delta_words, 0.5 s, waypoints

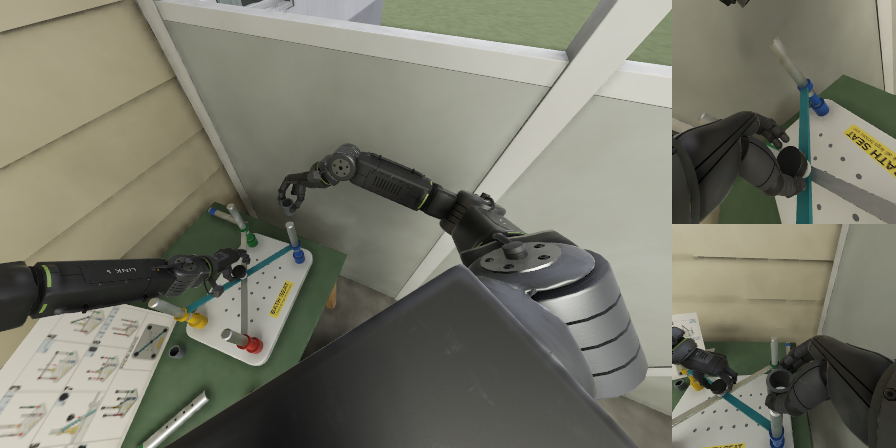R -132 470 386, -43 78 -45, -72 0 69, 27, tips 13 17 104, 19 55 106, 5 57 105, -8 36 47, -18 35 43. L -291 638 270, 3 100 1, -38 2 -93, 48, tips 12 -9 104, 20 -69 105, 5 -69 105, -9 -34 54, -18 -32 50. Base. Camera 834, 0 82 57, 100 0 0

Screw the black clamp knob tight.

R right 0 tipaway 0 close 15t500514497i499494499m500493497r500500500l501499501 L left 5 down 1 near 4 tipnear 1 ccw 63 tipleft 1 close 2t500500500i500503500m501503500r500500500l500500500 B500500500
